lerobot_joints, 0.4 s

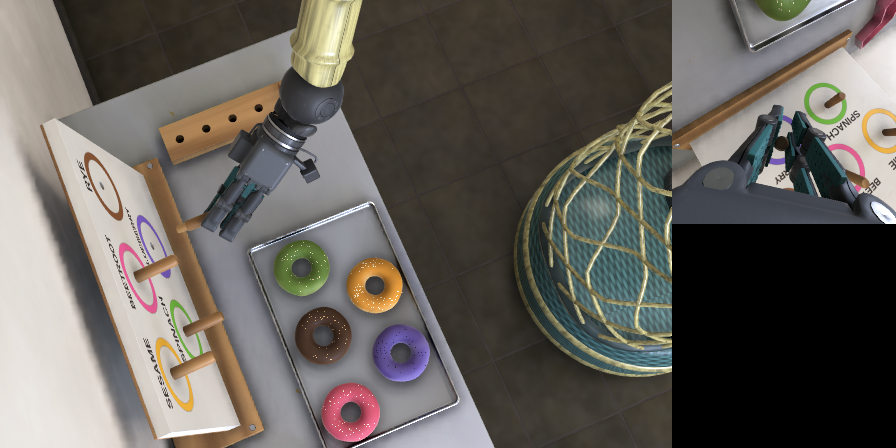R joints 115 26 23 102 -28 28 -144, 887 -142 125, 73 42 -53, 16 65 74, 14. Torso joints 773. Camera 843 234 1428, -8 -24 -97, -95 32 0
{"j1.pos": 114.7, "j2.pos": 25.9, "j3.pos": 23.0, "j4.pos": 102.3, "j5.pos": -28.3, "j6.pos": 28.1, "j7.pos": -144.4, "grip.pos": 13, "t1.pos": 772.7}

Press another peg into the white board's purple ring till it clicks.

{"j1.pos": 112.7, "j2.pos": 25.8, "j3.pos": 24.4, "j4.pos": 97.8, "j5.pos": -35.2, "j6.pos": 24.8, "j7.pos": -144.8, "grip.pos": 0, "t1.pos": 772.6}
